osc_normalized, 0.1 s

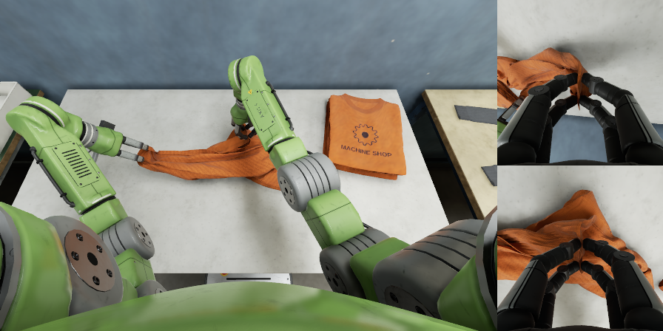R 563 10 118, 3 1 -100, 35 -94 0, 0, tips 19 -5 148, 18 10 148, -18 8 148, -18 -8 148. L 445 330 177, 23 -37 -90, 38 89 -27, 0, tips 19 8 148, 18 -8 149, -18 -10 148, -18 6 148. Base. Head 0 63. Camera 97 2 777, 45 0 -89, 0 -100 0

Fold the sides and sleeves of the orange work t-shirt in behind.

[-0.005, -0.011, 0.042, 0.007, -0.016, -0.110, 1.00, 0.000, 0.000, 0.000, 0.000, 0.000, 0.000, 0.000, 0.000, 0.000, 0.000, 0.000, 0.000, 0.007, -0.008, 0.015, 0.000, -0.007, 0.000, 1.00, 0.000, 0.000, 0.000, 0.000, 0.000, 0.000, 0.000, 0.000, 0.000, 0.000, 0.000, 0.000, 0.000, 0.000, 0.000, 0.000, 0.000]
